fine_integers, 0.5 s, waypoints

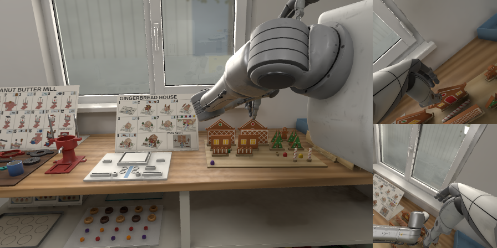R 539 -56 1395, 17 28 -94, 98 4 19, 104, tips 9 -10 133, 25 112 135, 7 113 135, -11 113 131. L 734 -41 1001, 5 0 -100, -98 21 -5, 25, tips 15 -30 134, 25 -72 135, 7 -72 135, -11 -43 72. Base. Camera -309 477 1281, 95 -15 -27, -16 -99 -2
53863,-5619,139520,-20709,-22189,-5056,10370,876,-996,13308,2489,11223,13492,652,11268,13535,-1138,11307,13135,73351,-4058,100137,-19434,24167,-583,2538,1519,-3017,13432,2548,-7194,13522,682,-7156,13495,-1113,-4327,7175,0,0,0

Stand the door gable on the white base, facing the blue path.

53876,-5623,139509,-20717,-22202,-5042,10370,877,-993,13308,2491,11221,13493,655,11266,13535,-1140,11305,13136,73451,-4066,97542,-19575,24125,-651,934,1698,-3899,13429,2547,-6475,13520,680,-6347,13497,-1037,-4311,7100,11,24,-3
